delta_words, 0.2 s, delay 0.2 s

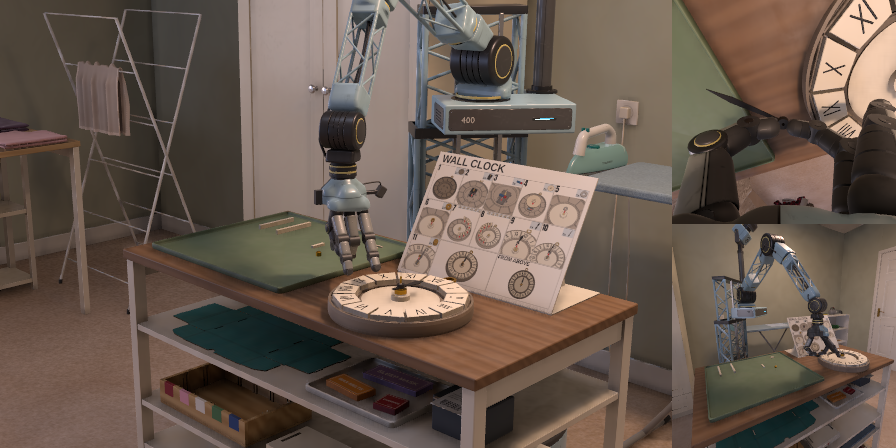R 16 631 2066, 1 100 -3, 34 -4 -94, 8, tips 0 -17 158, 30 113 167, 0 14 160, -30 110 169. Base. Camera 708, 0 26 97, 100 0 0

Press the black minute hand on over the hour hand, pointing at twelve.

R right 69 up 18 near 89 cw 27 close 8t500501499i500503497m500497499r500500500 B500500500
